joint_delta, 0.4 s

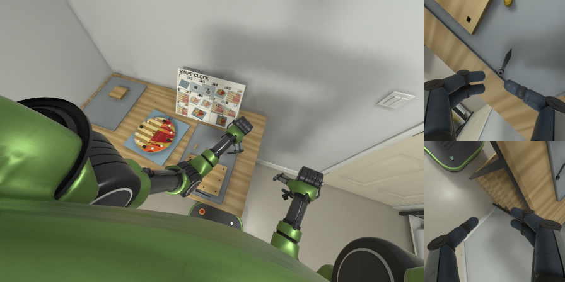R joints 11 -14 110 -14 -102 -69, 385 -253 925, 24 35 -91, 52 74 42, 56, tips 0 -37 145, 12 36 147, -12 36 147. L joints -25 14 78 -18 -82 -121, 506 22 920, -27 -18 -95, 79 53 -32, 28, tips 0 23 130, 12 -22 131, -12 -21 130. Torso joints 790. Base. Camera 93 20 1776, 43 16 -89, 34 -94 0

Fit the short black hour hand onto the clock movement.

R500500500500500500501t500500500i500500500 L490502473496534494501t500500500i500499500m500500500 B500500500
